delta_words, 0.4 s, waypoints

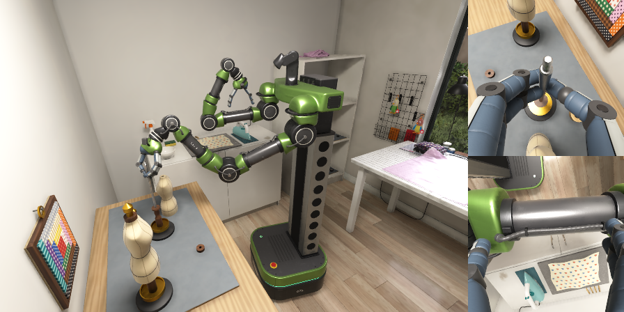R 28 316 1404, 0 100 0, -98 0 -21, 126, tips 0 -75 146, 12 74 147, -12 74 147. L -370 447 799, -5 71 -70, -100 0 7, 0, tips 0 8 144, 12 -8 146, -12 -10 146. Base. Camera 1599, -2 43 90, 100 5 0

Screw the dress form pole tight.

R right 0 tipaway 0 L right 5 cw 47t500471481i500523487m500526486 B500499500
